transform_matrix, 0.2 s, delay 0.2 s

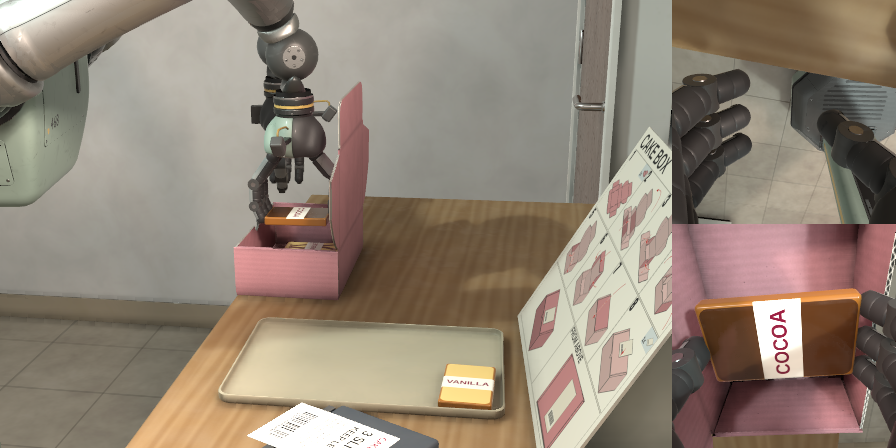R 458 55 99, 1 -1 -100, -99 16 -1, 90, tips 0 -56 145, 23 52 147, 0 52 147, -23 52 146. L 421 305 82, 0 1 -100, -6 -100 -1, 42, tips 0 31 145, 23 -29 147, 0 -29 146, -23 -28 146. Base. Camera 532 -1313 508, -1 95 -30, 100 1 -2
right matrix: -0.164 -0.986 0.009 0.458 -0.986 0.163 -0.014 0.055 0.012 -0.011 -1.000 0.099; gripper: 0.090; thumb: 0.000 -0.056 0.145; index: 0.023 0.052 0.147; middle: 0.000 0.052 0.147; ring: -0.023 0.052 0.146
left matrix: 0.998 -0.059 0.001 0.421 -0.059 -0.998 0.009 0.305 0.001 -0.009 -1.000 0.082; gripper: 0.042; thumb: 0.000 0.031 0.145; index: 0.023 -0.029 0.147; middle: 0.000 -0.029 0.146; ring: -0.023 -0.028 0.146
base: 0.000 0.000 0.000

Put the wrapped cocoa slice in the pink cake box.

right matrix: -0.152 -0.988 0.010 0.464 -0.988 0.152 -0.011 0.059 0.009 -0.012 -1.000 0.040; gripper: 0.075; thumb: 0.000 -0.045 0.145; index: 0.023 0.045 0.147; middle: 0.000 0.045 0.147; ring: -0.023 0.046 0.147
left matrix: 0.998 -0.059 0.001 0.422 -0.059 -0.998 0.009 0.304 0.001 -0.009 -1.000 0.082; thumb: 0.000 0.030 0.145; index: 0.023 -0.030 0.147; middle: 0.000 -0.029 0.147; ring: -0.023 -0.029 0.146
